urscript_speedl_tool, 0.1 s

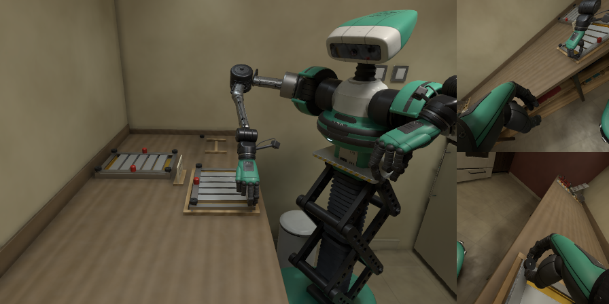R 92 525 857, 1 100 0, 3 0 -100, 19, tips 14 27 124, 24 62 126, 7 61 126, -10 41 57, -22 41 52. L 364 289 588, 1 100 1, 100 -1 4, 16, tips 15 -31 125, 23 -61 126, 7 -62 126, -10 -40 66, -21 -39 59. Base. Camera 573, 1 38 93, 100 -3 0

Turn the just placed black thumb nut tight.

speedl(in_tool([-0.005, 0.001, 0.001, -0.02, -0.01, 1.12]), a=5) # right
rq_move(244) # right
set_thumb([0.000, 0.000, 0.000]) # right
set_index([0.000, 0.000, 0.000]) # right
set_middle([0.000, 0.000, 0.000]) # right
set_ring([0.005, 0.009, -0.010]) # right
set_little([0.000, 0.000, 0.000]) # right
speedl(in_tool([0.000, 0.000, 0.000, 0.00, 0.00, 0.00]), a=5) # left
rq_move(213) # left
set_thumb([0.000, 0.000, 0.000]) # left
set_index([0.000, 0.000, 0.000]) # left
set_middle([0.000, 0.000, 0.000]) # left
set_ring([0.000, 0.000, 0.000]) # left
set_little([0.000, 0.000, 0.000]) # left
set_base([0.000, 0.000, 0.00])
